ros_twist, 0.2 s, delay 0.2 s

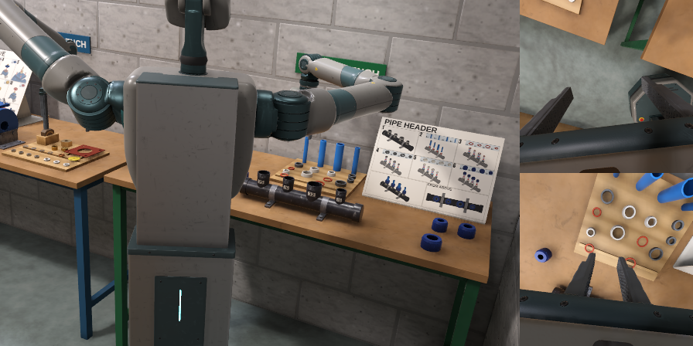R 631 -381 181, -1 1 -100, -28 -96 0, 41. L 569 448 179, 0 0 -100, 0 -100 0, 128. Base. Camera -1213 -61 717, 93 -9 -35, -6 -99 8

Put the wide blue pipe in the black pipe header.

right_twist: {linear: {x: 0.117, y: -0.198, z: -0.024}, angular: {x: 0.04, y: -0.01, z: -0.27}}
right_gripper: {position: 0.041}
left_twist: {linear: {x: 0.000, y: -0.002, z: 0.001}, angular: {x: 0.00, y: 0.00, z: 0.00}}
left_gripper: {position: 0.128}
cmd_vel: {linear: {x: 0.000, y: 0.000}, angular: {z: 0.00}}
